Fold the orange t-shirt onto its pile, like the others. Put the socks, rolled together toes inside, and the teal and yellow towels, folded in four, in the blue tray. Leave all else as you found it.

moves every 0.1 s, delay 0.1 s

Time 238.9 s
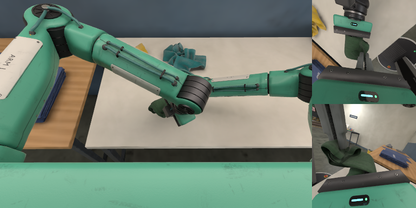C557 R493635328411500454459455579006e611584317 L508629318484594530544534417004e433559337 E500557

R499499499486500492500 L498512500
R499499500491500495500 L499507499
R499499499
hold
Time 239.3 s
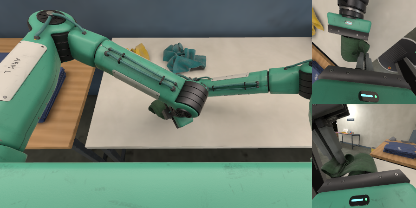C557 R493635328411500454455475586006e610582319 L508634319484594530544534417005e433562337 E500557

hold
hold
L499500499500500500528
hold
hold
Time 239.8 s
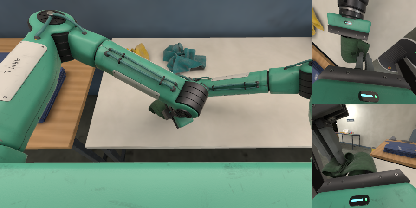C557 R493635328411500454455476586006e610582319 L508634319484594530543534417018e433562337 E500557

hold
L498497498500500500511
L496487494
L493477490500500500512
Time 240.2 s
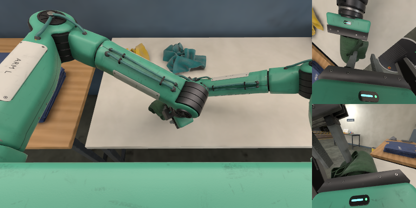C557 R493635328411500454455476586006e610582319 L508634319484594530543534417043e433562337 E500557

L491473487
L490474487500500499514
L487479495499501493500
L484483503497502486515
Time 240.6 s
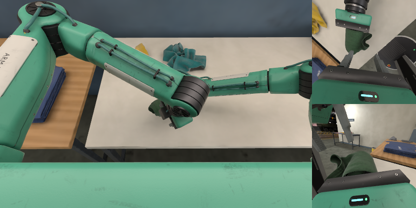C557 R493635328411500454455476586006e610582319 L505623314484594530544534417069e431557337 E500557

L481486506497502483500
L480486506497502483515
L482486506497502484500
L484487506497502485500e443505481
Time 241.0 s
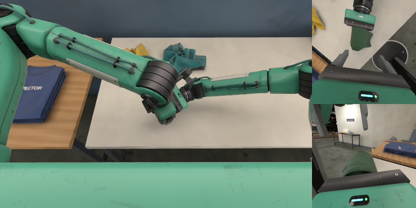C557 R493635328411500454455476586006e610582319 L498617316507596526547520414100e407558334 E500557

L490492503498502490500e463503485
Le486502494
hold
L501499500
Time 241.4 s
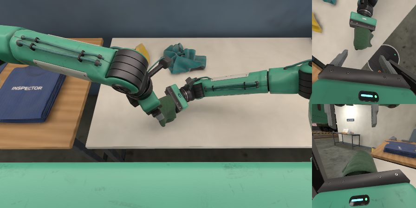C557 R493635328411500454455476586006e610582319 L494614318522595522547510412099e392559328 E500557

hold
hold
hold
hold
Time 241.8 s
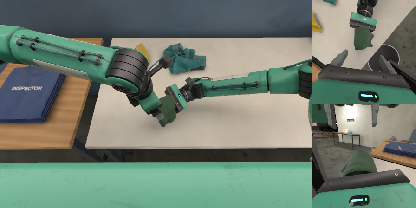C557 R493635328411500454455476586006e610582319 L494614318522595522547510412099e392559328 E500557

hold
hold
hold
hold
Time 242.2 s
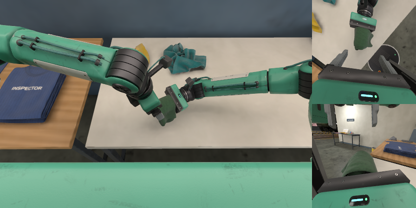C557 R493635328411500454455476586006e610582319 L494614318522595523547510412099e392559328 E500557

hold
hold
hold
hold
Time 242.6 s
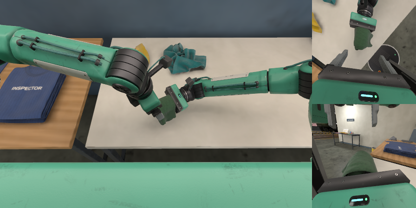C557 R493635328411500454455476586006e610582319 L494614318522595523547510412099e392559328 E500557

hold
hold
hold
hold
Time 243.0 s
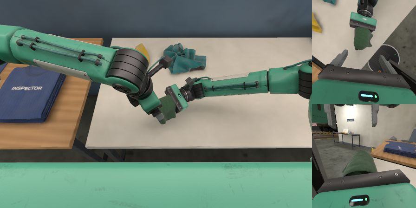C557 R493635328411500454455476586006e610582319 L494614318522595523547510412099e392559328 E500557

hold
hold
hold
hold
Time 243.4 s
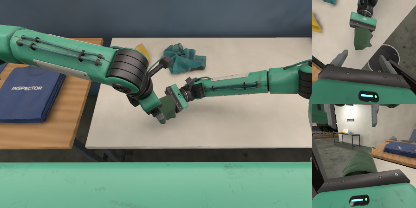C557 R493635328411500454455476586006e610582319 L494614318522595523547510412099e392559328 E500557

hold
hold
hold
hold
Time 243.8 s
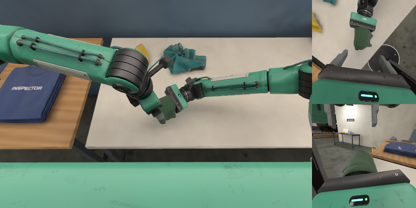C557 R493635328411500454455476586006e610582319 L494614318522595523547510412099e392559328 E500557

hold
hold
hold
hold
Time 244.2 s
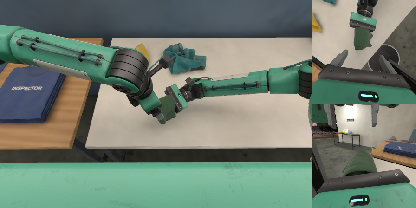C557 R493635328411500454455476586006e610582319 L494614318522595523547510412099e392559328 E500557

hold
hold
hold
hold
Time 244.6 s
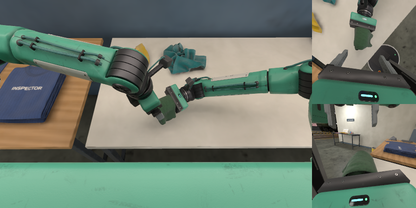C557 R493635328411500454455476586006e610582319 L494614318522595523547510412099e392559328 E500557

hold
hold
hold
hold
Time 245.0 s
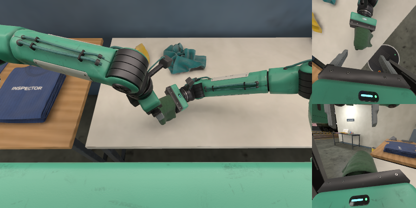C557 R493635328411500454455476586006e610582319 L494614318522595523547510412099e392559328 E500557

R500494499493499501500 L499495505497500501503
R500488499486498502500e495501503 L499491511494500503507
R499485499484498502500e495501503 L499489514493500504500
R499484499483499502500e497503501 L498490514493500504504
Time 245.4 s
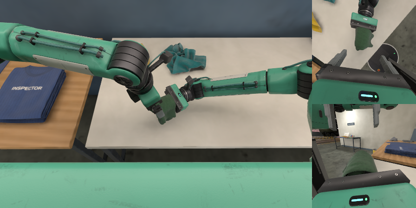C557 R493633328412494453454484587006e609582319 L493612321519596518547507412106e391558328 E500557

R500485499483499502500e497505500 L498489514493500504500
R500486499484498502500e496505501 L498490513494501503500
R500491499484498498500e497500502 L499494508496501502500
R500496499484497494500
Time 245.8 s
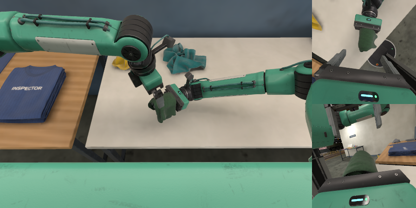C557 R493627328413480454452504588006e608583319 L493608327514599508546501411110e392555329 E500557

R500498499485496493500
R499500499485496492500
R499500499485496492500
R500499499486496492500
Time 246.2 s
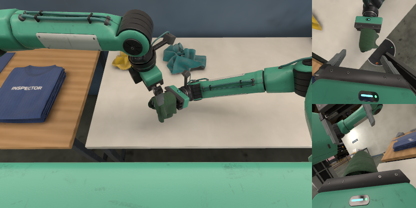C557 R493626328414478455450529582006e607581321 L493607328513599507546500411110e393555329 E500557

R500499499486496492500
R500499499485496492500
R500499499485496492500
R499499499485496492500
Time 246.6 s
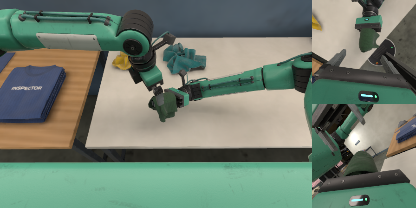C557 R493626329414478454450551570006e605579322 L493607328513599507546500411110e393555329 E500557

R499499499485496492500e499501500
R500499499485496492500
R501500499485497492500
R500500499485496492500e498500501
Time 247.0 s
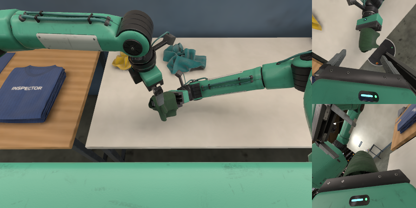C557 R493626329414478454454571553006e605578323 L493607328513599507546500411110e393555329 E500557

R499499498485496492500e501502499
R499499499485496492500
R500499499485496492500
R500499499486496492500e498501501
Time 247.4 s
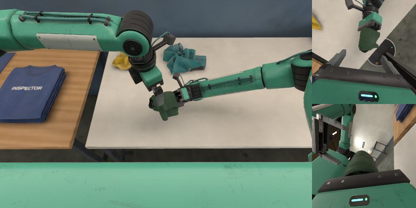C557 R493626328414478454461586533006e604577323 L493607328513599507546500411110e393555329 E500557

R500499499486496492500e502505498
R500499499486497492500
R500499499491498495500
hold
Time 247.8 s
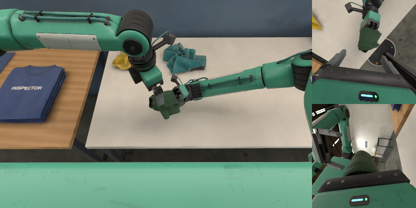C557 R493626329414478454470595511006e605577323 L493607328513599507546500411110e393555329 E500557

hold
hold
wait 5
L501499499
R500499499503501501500 L502501499
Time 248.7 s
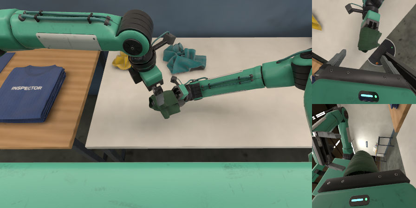C557 R493626329414478454471595509006e604577323 L493607328513599507546500411110e393555329 E500557

R500499499508502504500 L503503499500500501500
R499499498512503507500 L504505499
R499499498514504508500 L505506499499500501500
R500500499514504508500 L505506499499500502500
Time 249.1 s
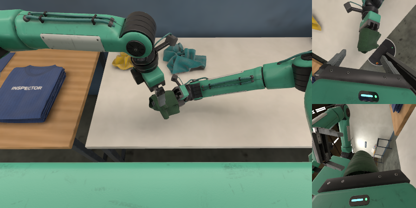C557 R493625328414478454466592520006e605578322 L494608328512599507546500411110e394555329 E500557

R500499500514503507500 L505506499
R500499499515503507500 L505505499500500501500
R500499499515504508500 L504505500499500501500
R500499498514504508500 L504505500
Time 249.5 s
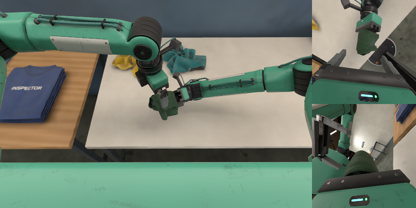C557 R493626329414478454458581541006e607581321 L496611328510599505546500411110e398556331 E500557

R499499499514504507500 L505506499500500501500
R499499499515504507500 L505506499500500502500
R500499499515504508500 L504506499499500502500
R500500499511503506500 L503510500
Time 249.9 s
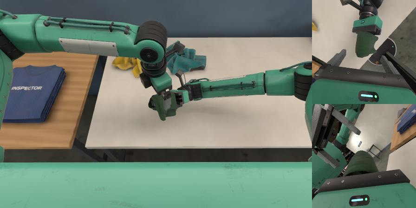C557 R493626328414479454453565559006e609585319 L498614329508600504546500411110e401558332 E500557

L502518500
R499499499502500501500 L502524500
L501526500
L501526500
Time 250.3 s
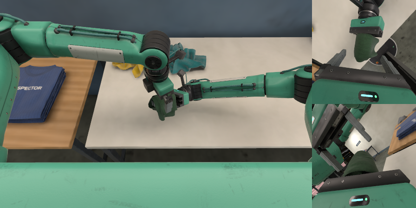C557 R493626328414478454451556567006e609586318 L500622329507600504546500411110e403562333 E500557

L501526500e504512500
L501520500500500500479
L499509501
L498501502500500500466
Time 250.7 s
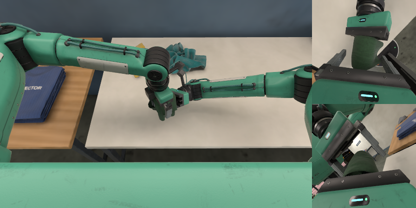C557 R493626328414478454451556567006e609586318 L500632329507600503546500411102e404567333 E500557

L497499502
L498499501
hold
hold
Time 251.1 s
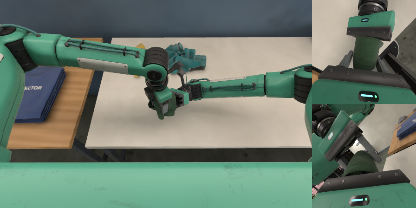C557 R493625328414478454451556567006e610586318 L500633331507600503546500411068e404567332 E500557

hold
L499499500501500500497
L499499501
L499499500500500500497
hold
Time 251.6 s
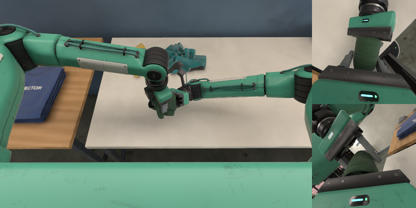C557 R493625328414478454451556567006e609586318 L500633331507600504546500411065e403567332 E500557

L499499500500499500497
hold
L499499499500500500497
hold
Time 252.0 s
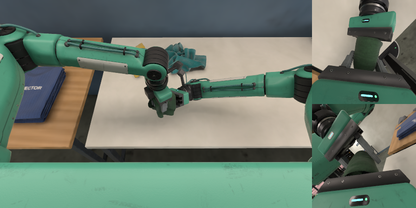C557 R493625329414478454451556567006e609586318 L500633331507600504547500412060e403567332 E500557

hold
L499499500500500500497
R500499498500500500510
R500499498500500500507e498496502
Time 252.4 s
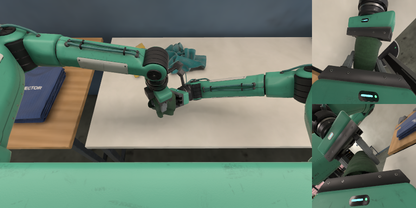C557 R493625329414478454451556567006e609586318 L500633331507600503546500411055e403567332 E500557

R501499498e498497502
R503500499 L499499501501500500500
R506501501
R508502502 L498499500501500500496
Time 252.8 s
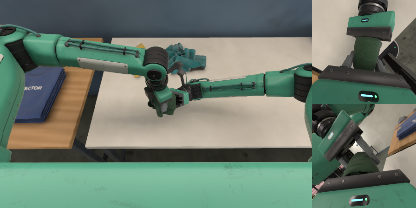C557 R493625329414478454451556567010e609585318 L500633331507600503546499411057e404568332 E500557

R510503503 L497499499501500501509
R511503503 L496499499500500501497
R511503504 L497499499500500500496
R510502504 L497499500500499500509
